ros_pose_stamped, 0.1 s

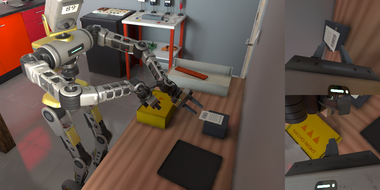R 560 43 135, 31 48 -82, 84 -54 0, 0. L 737 157 101, 88 1 -47, -47 -2 -88, 47. Base. Camera 924 -795 841, -39 72 -57, 89 46 -2
right_pose: {position: {x: 0.5597, y: 0.0430, z: 0.1346}, orientation: {x: -0.837, y: -0.457, z: -0.264, w: 0.144}}
right_gripper: {position: 0.0000}
left_pose: {position: {x: 0.7368, y: 0.1570, z: 0.1007}, orientation: {x: -0.614, y: 0.599, z: -0.362, w: 0.364}}
left_gripper: {position: 0.0471}
base: {forward: 0.0000, left: 0.0000, turn_left: 0.000}

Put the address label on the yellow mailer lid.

left_pose: {position: {x: 0.7515, y: 0.1577, z: 0.0937}, orientation: {x: -0.614, y: 0.599, z: -0.362, w: 0.365}}
base: {forward: 0.0001, left: 0.0001, turn_left: 0.000}
